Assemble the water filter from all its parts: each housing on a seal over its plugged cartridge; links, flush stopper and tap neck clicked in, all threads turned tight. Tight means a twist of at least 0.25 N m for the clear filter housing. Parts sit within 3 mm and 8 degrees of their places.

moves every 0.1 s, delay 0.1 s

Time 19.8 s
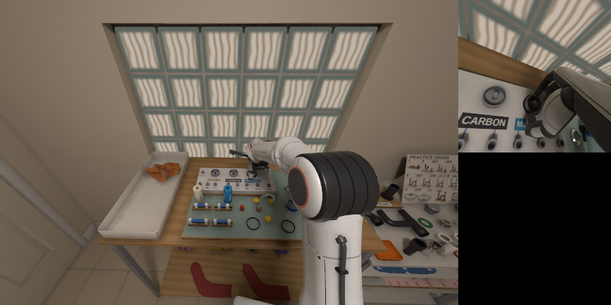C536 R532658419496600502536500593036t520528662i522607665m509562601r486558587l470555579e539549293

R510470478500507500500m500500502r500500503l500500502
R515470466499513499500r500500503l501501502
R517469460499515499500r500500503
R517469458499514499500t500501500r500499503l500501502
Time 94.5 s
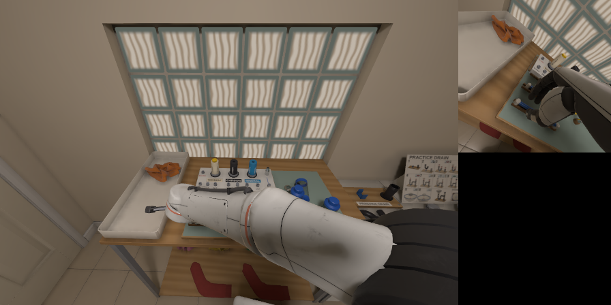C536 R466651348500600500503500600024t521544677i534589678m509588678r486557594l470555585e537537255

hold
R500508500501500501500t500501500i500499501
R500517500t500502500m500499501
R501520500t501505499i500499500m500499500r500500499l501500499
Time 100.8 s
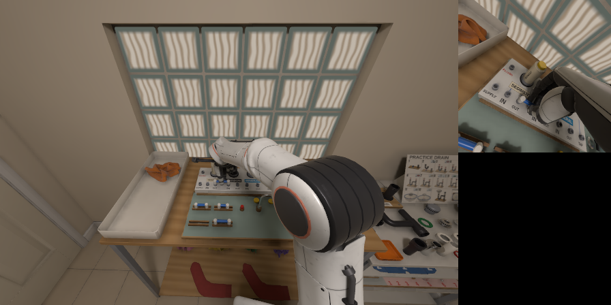C536 R490651399501600492506507600006t521553676i534580678m510580677r486560579l469559572e530544282

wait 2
R500494498t502519494i498490497m499490496
R500495498t500499500i500499500m500499500
Ri500501500m500501500
R500495498t500498499i500501499m500501499
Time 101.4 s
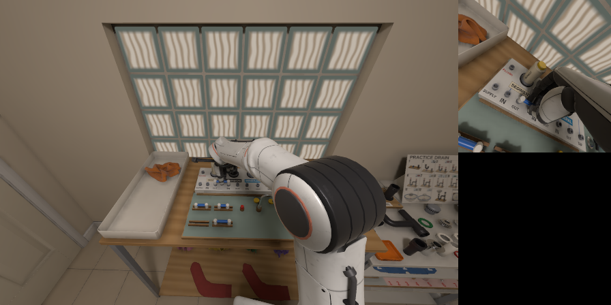C536 R490651398501600492506508600007t521553676i534581678m510581678r486560579l469559572e530544282

R500495498t500498500i499501499m500501499
R501496499t500497500i500502499m500502499
Rt500495501i499505500m500505500r500500504l501498504
Rm499504500r500498505l500498504
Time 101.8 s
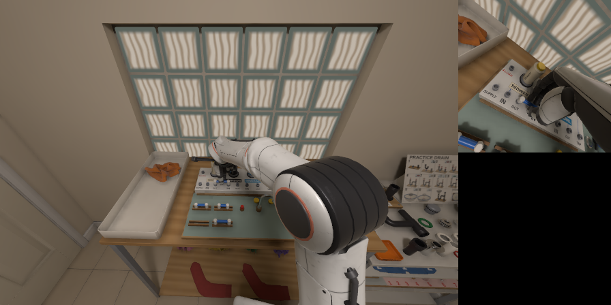C536 R490650398501600493506507600012t521551676i534583678m510584678r486560579l469559572e530544282

Ri500503500r500498510l501497508
Rm499500500l500499505
R501497498t500499500l500500505
R501488497r500500503l500500502
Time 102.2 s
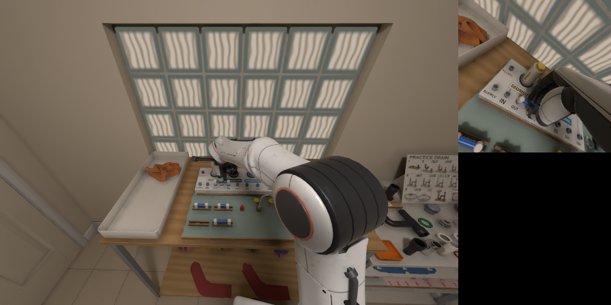C536 R490650398501600492506508600020t521547676i534587678m509588678r486558589l469556580e530544282

R501478493t500499500r500500503l501500502
R502473480502499500500l501500502
R503475465503499500500t500499500m500501500r500499502l501500502
R504488454503499500500r500499502
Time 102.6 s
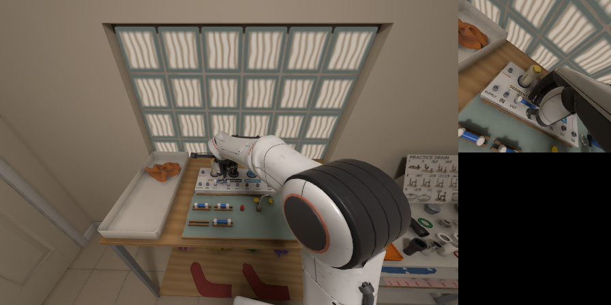C536 R491642394501600494505506600021t521546676i534588678m509587678r486558592l469556583e532541275

R505504452503498500500t500499500i500501500l500499501
R505518454502498500500
R504524460501499500500
R503525473
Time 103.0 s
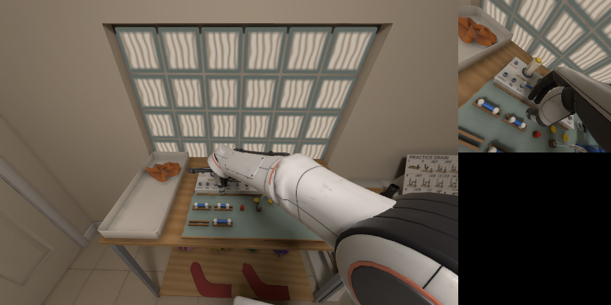C536 R492642376500600500503500600023t521545676i534588678m509588678r486557594l469556584e539537258

R502521486l501500500
R501512495
R501504499500500500500
hold
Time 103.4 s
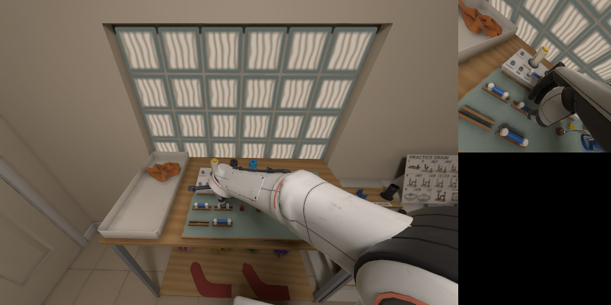C536 R493651368501600500503500600023t521545676i534588678m509588678r486557594l470556584e540537255

R501499499
R500500499i500499500
R501508498500500501500t501504499m500499500r500500499
R502517498t500502500r499500500
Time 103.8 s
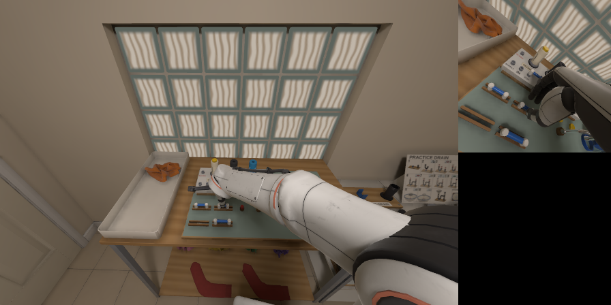C536 R492652368500600501503499600022t521545676i534588678m509588678r486557594l470556584e540537256

R502519498t501505499i499499500m500498499r500500499
R501516499t501514496i498494498m500493497r500501496l500500497
R501509499t500501500i499500500m500499500r500501500l500500501
Rt501508498i500496499m500496499r500500498l500500498
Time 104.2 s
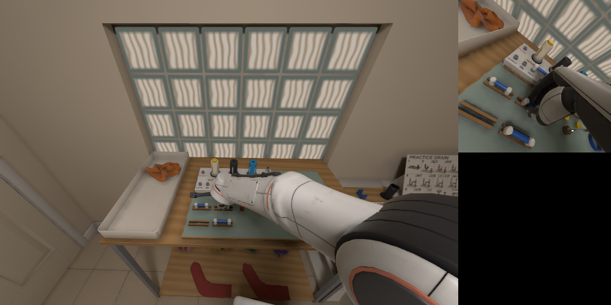C536 R493660368500600500502500600009t522554674i533585677m509584676r486557592l470556583e538537259

Rt501508498i500496499m500496499r500500496l501501496
Rt502515495i499493498m500493497r500500496l501501496
Rt503524490i498488496m499488495r500500496l501501496
Rt503529487i498485494m499486493r500501496l501501497
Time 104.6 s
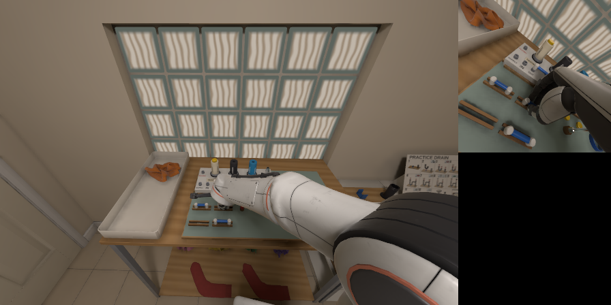C536 R493660368500600501503499600007t522556674i533584677m509583676r486557588l470556580e538537259

Rt503529487i498484494m499485493l501501497
Rm499485493r500501496l500501497
Rm499484493r499501496l500501497
Rt503529487r499501496l500501497
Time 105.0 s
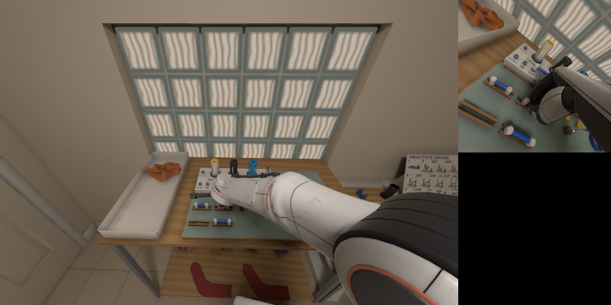C536 R493660368500600501502499600005t522557674i533583676m509582676r486558584l470558576e538537259

R501498500l500501497
R501489500r500502498
R499480501
R490477511
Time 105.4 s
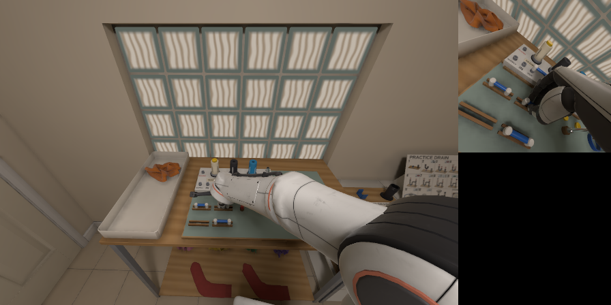C536 R493657368500600501503499600005t522556674i533583676m510582676r486560580l469559573e538537258

R481480523
R474485531
R471488534
R471489534500499500500
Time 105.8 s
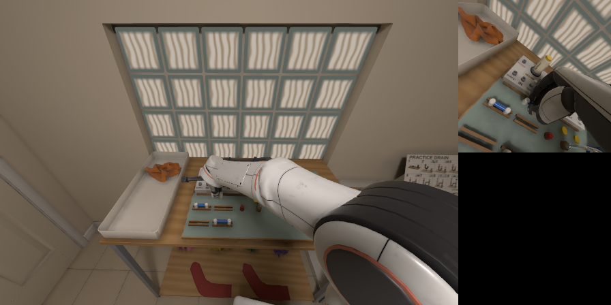C536 R483649378500600500503500600005t522556674i533583676m510582676r486560580l469559572e535538263

R471489534
R471489534
R474490531
R482498521502499501500
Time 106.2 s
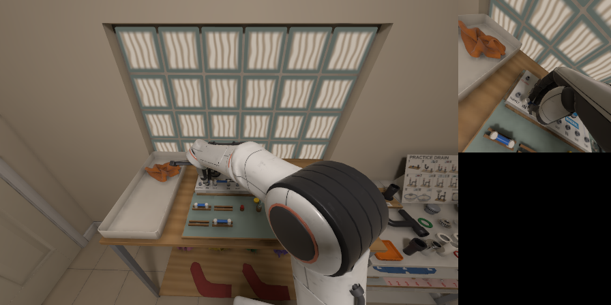C536 R470644393501600499502501600005t522556674i533583676m510582676r486560580l469559572e527543277

R490505512
R497505504
hold
hold
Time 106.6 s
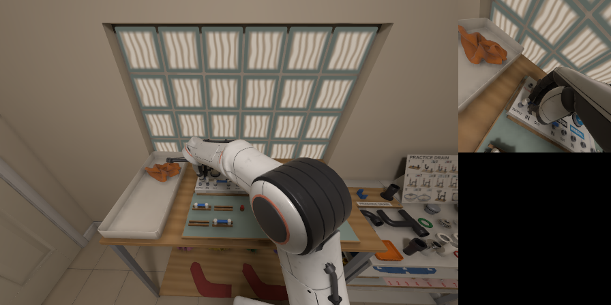C536 R466646398500600500501500600005t522556674i533583676m510582676r486560580l469559572e523546283

hold
hold
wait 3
R501501499499501499500
R501504500498502499500
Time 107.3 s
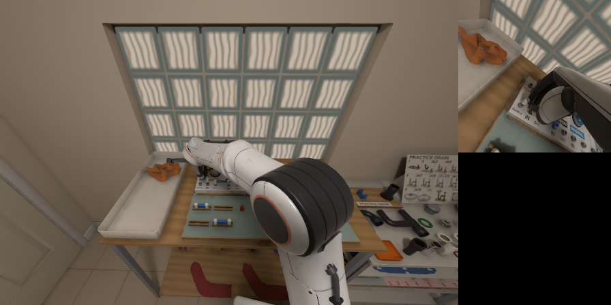C536 R466646398500600501501499600005t522556674i533583676m510582676r486560580l469559572e523546282

R500507500498502499500
R501508499499502499500
R501508499
R501509499
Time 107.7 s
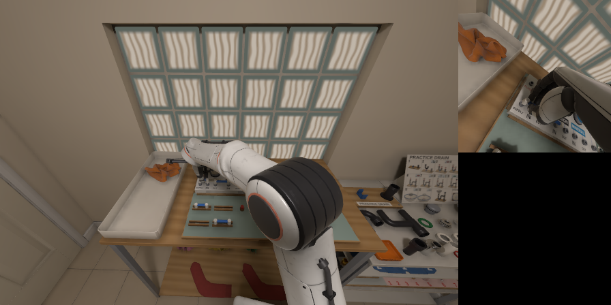C536 R466648398501600498504502600005t522556674i533583676m510582676r486560580l469559572e521547285

R501509498
R501510498
R501514498
R501516498
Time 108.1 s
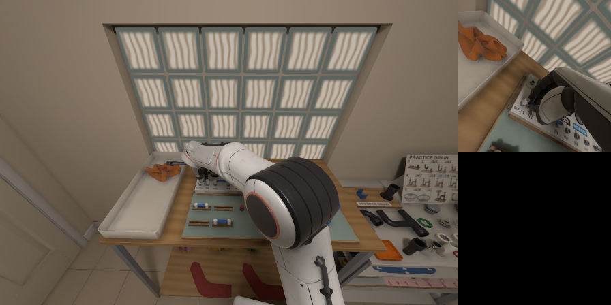C536 R466651399501600499504501600005t522556674i533582676m510582676r486560580l469559572e520548286

R502516498
hold
hold
R502509498
R502503498
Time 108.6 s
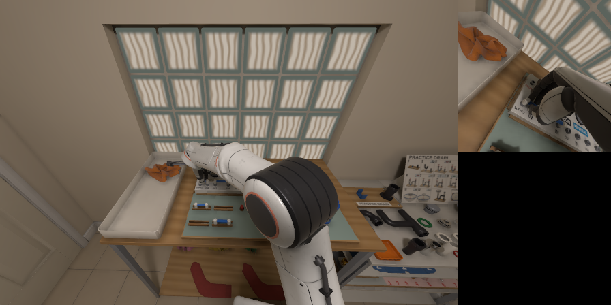C536 R466651399501600500504500600005t522556674i533582676m510581676r486560580l469559572e520548286

R501498498
R501495498
R501494498
hold
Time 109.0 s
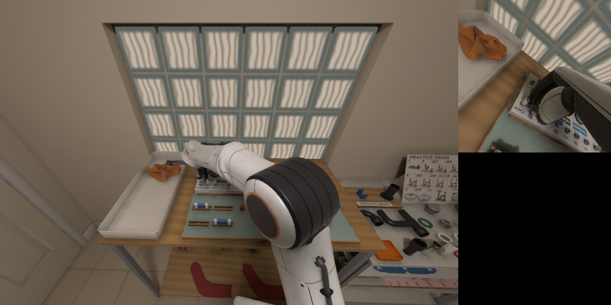C536 R466650398502600498504502600005t522557674i533583676m510582676r486560580l469559572e521548285

hold
R501496499t502515494i499492497m499492496
Rt500499500i500499500m500499500
Ri500501500m500501500
R501495499t500499500i500502500m500501500
Rt500499500m500501500
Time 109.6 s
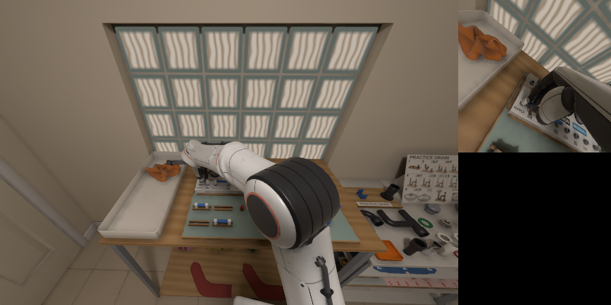C536 R466650398502600498504502600008t522555674i534584677m510584677r486560580l469559572e521548285

R501497498
Rm500501499
Rm500500499
hold
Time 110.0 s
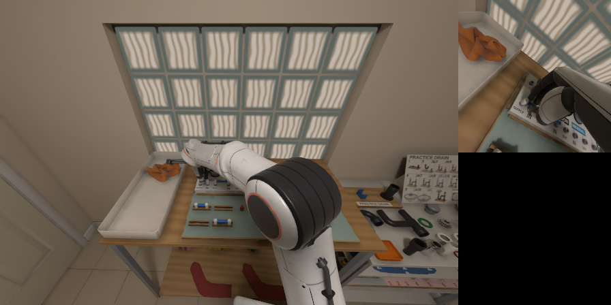C536 R466649398502600498504502600010t522554674i534585677m510586677r486560580l469559572e521547285

hold
R501488498
R501477493t500499500i500501500
R501472479t500496500m500501500r501499502l500499502
R501476465501499500500t499494502i500502501m499502501l499499504
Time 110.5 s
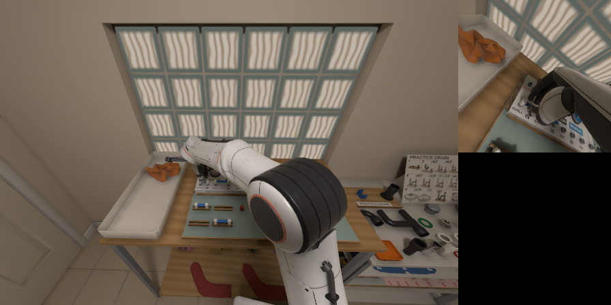C536 R466646398501600498504502600010t522554674i534585677m510585677r486560580l469559572e522546282

R501489456t499493502i500501501r500498508l500498504
R502505453500499501500t500494502i500501501m499502501r499498506l501498508
R502519455t500496501
R502525461i500501500r499500503l501500504
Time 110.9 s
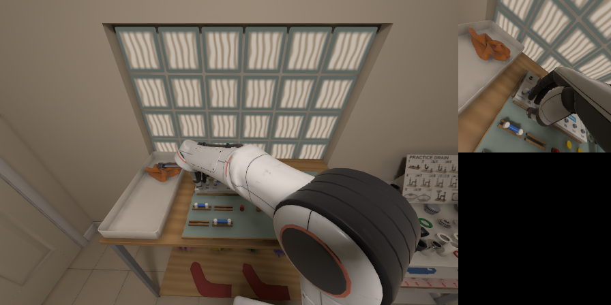C536 R466640380500600500503500600020t521547676i534587678m509587678r486558587l469557578e529540269

R501526473m500501500r500500503l501500503
R501521487r500500503
R501512495r500500503
Rr500500503l500499501
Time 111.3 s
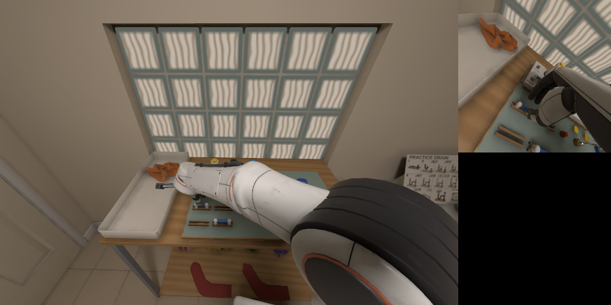C536 R466650369500600500503500600023t521545677i534588678m509588678r486558590l470556583e530539265

hold
hold
hold
hold
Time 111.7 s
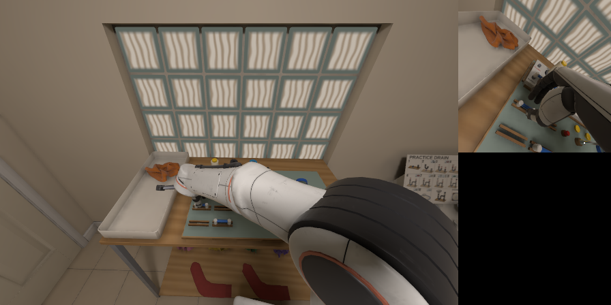C536 R467651368500600499503500600023t521545677i534588678m509589678r486558593l469555584e530539265

R501500500
R501500501
hold
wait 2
R501507499501500501500m500499500
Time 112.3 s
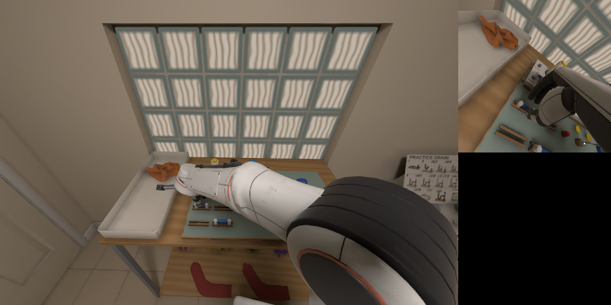C536 R467651369500600499503501600023t521545677i534588678m509589678r486558593l469555584e529539266

R501516499t500502500i500498500m500498500
R501519499t501507498m500498499r500500499l501500499
R501515499t500502500m500499500r500500501l501500500
R502509498501501500500
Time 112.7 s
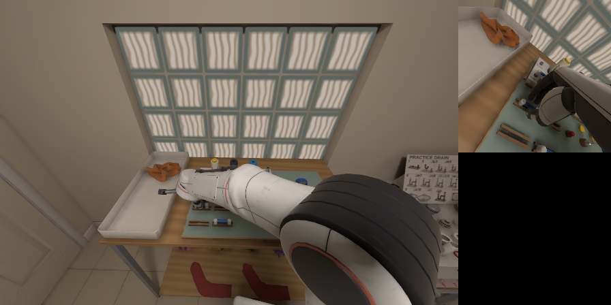C536 R467657369500600500503500600020t522547676i534587678m509587678r486557593l470555584e528540267

R501503499l500500501
Rt500499500
hold
Rt500503500i500498500m500498500
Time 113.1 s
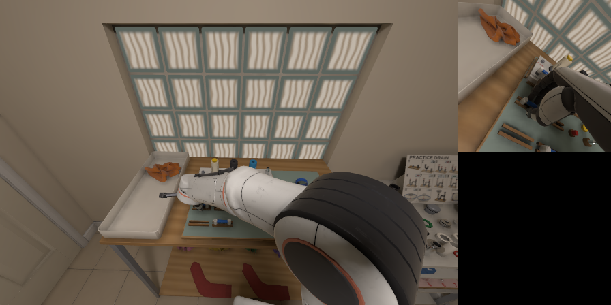C536 R467660369500600501503499600019t521547676i534586678m509587678r486557594l470555585e527540268

Rt500504500i500496500m500495500
Rt500504500i500496500
Rt500504500i500495500m500495500
Rt500504500i500495500m500495500
Rt500499500i500495500m500501500
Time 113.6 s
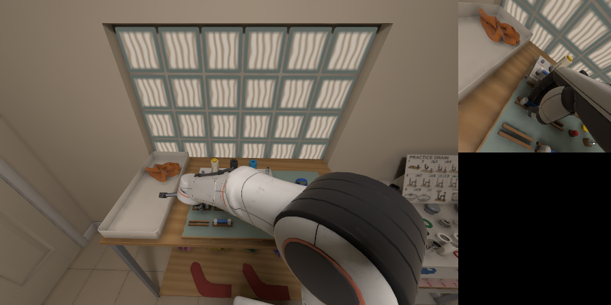C536 R467660369500600501503499600011t522550677i534582678m509582678r486557594l470555585e527540268

Rt501513496i498495498m499495497r500500498l500500498
Rt503528489i497489495m499488494r500500496l501500496
Rt504539482i496484492m499482491r500500496l501501496
Rt504537484i497483493r500500496l501501496
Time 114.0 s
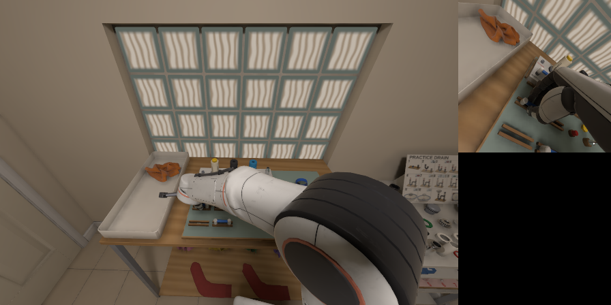C536 R467660369500600501504499600007t521552676i533580678m509581677r486557592l470555583e527540268

Ri497482492r500500496l501501496
Rr500500496
Ri496482493r500501496l501501497
R501497500t504536484r500501496l500501497
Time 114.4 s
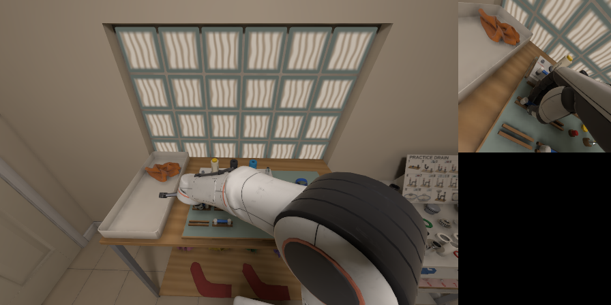C536 R467660369500600501503499600006t522554676i534580677m510580677r486557587l470556578e527540268

R501486500
R504474502r499501496l500501497
R518470510499500500500
R534472519
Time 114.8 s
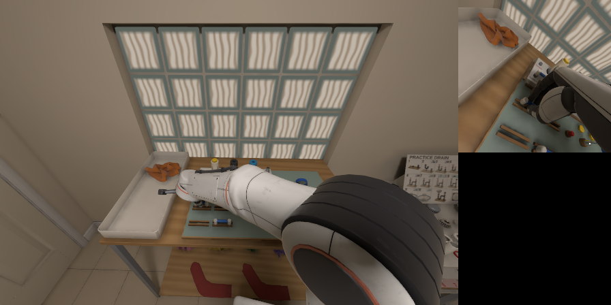C536 R467654369500600501504499600006t522554676i533580678m510580677r486558583l470558575e529539266

R542474524498500500500r500502498l500501498
R543477524
R545481525499500500500
R547484527499500499500
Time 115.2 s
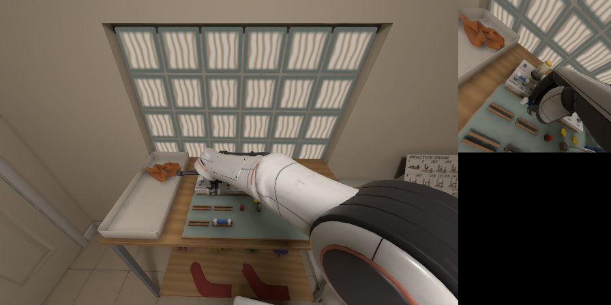C536 R484643378500600498503502600006t522554676i533580678m510580677r486560580l469559572e535538264

R547491527499501499500
R547496526499501499500
R548502526499500499500
R544507524499500499500
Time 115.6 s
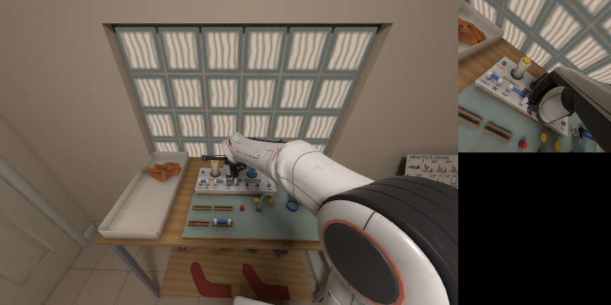C536 R504639390500600495504505600006t522554676i533580678m510580677r486560580l469559572e538538267

R529515515
R513519506
R504513500
hold
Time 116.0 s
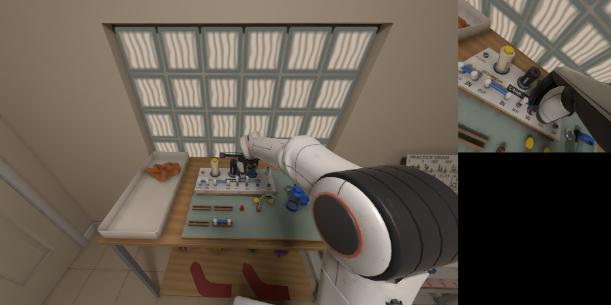C536 R517645398500600493504507600006t522554676i533580678m510580677r486560580l469559572e539540274

hold
hold
hold
hold
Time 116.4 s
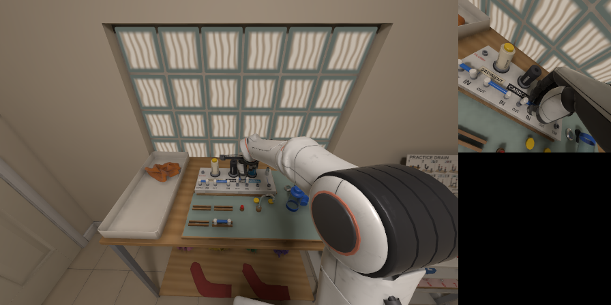C536 R517646398501600494504506600006t522554676i533580678m510580677r486560580l469559572e539540274

hold
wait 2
R501504498500501500500
R501510498500502501500
R501512498
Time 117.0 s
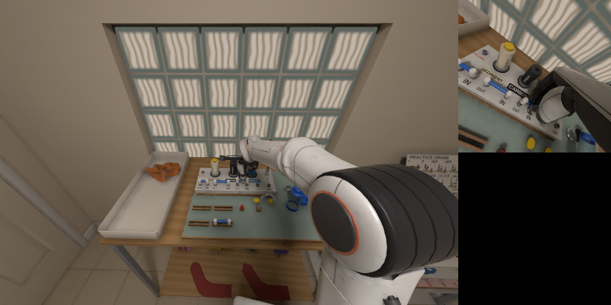C536 R517647397501600494505506600006t522554676i533580678m510580677r486560580l469559572e539540275

R501511499
R501510499
R501510498
R501512498
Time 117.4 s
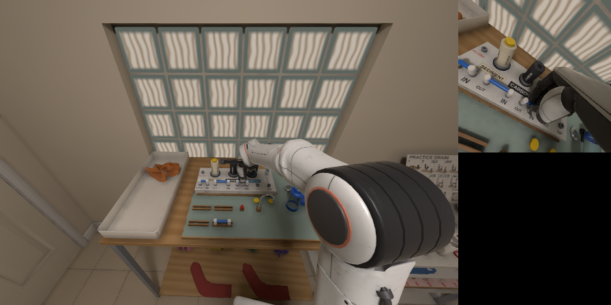C536 R517651398500600495505505600006t521554676i533580678m510580677r486560580l469559572e538541277

R501515498
R501515498
hold
hold
R501508497
